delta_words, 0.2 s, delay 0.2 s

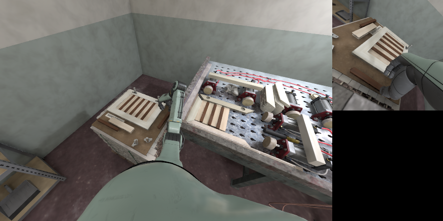R -1 688 592, 13 99 -7, -86 15 49, 39, tips 20 27 149, 31 85 150, 8 85 150, -14 48 80. Base. Head -15 50. Camera 1520, 0 77 64, 100 0 0

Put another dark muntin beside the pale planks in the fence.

R right 1 down 34 tipaway 0 close 1t500500500i500500500r500500499 B500500500
